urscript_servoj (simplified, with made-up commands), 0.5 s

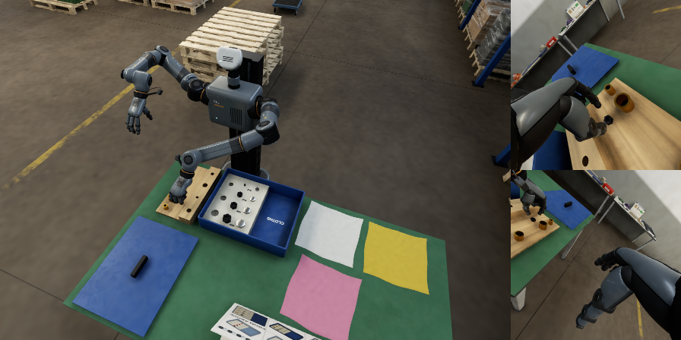R joints 80 129 -63 123 -71 63 -162, 429 -331 1059, 0 0 -100, 100 0 0, 96, tips 17 -13 122, 29 106 123, 6 107 125, -18 107 121. L joints 101 46 -101 98 67 -53 77, 659 2 899, 0 0 -100, -99 15 0, 17, tips 17 -23 123, 26 -70 125, 6 -43 75, -13 -40 67. Torso joints 534. Base. Camera 1229 587 1985, -61 -23 -76, -38 92 3
right: servoj([1.4021, 2.2503, -1.1046, 2.1423, -1.2442, 1.0987, -2.8228])
right: rq_move(0)
right: set_thumb([0.017, -0.013, 0.122])
right: set_index([0.029, 0.106, 0.123])
right: set_middle([0.006, 0.107, 0.125])
right: set_ring([-0.018, 0.107, 0.121])
left: servoj([1.7709, 0.7970, -1.7574, 1.7053, 1.1705, -0.9227, 1.3488])
left: rq_move(211)
left: set_thumb([0.017, -0.023, 0.123])
left: set_index([0.026, -0.070, 0.125])
left: set_middle([0.006, -0.043, 0.075])
left: set_ring([-0.013, -0.040, 0.067])
set_torso([0.534])
set_base([0.000, 0.000, 0.0000])

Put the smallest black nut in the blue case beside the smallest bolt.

left: servoj([1.7382, 0.7826, -1.7718, 1.7036, 1.1138, -0.9081, 1.3845])
left: set_index([0.025, -0.070, 0.125])
left: set_ring([-0.013, -0.041, 0.067])
set_base([0.000, 0.000, 0.0001])
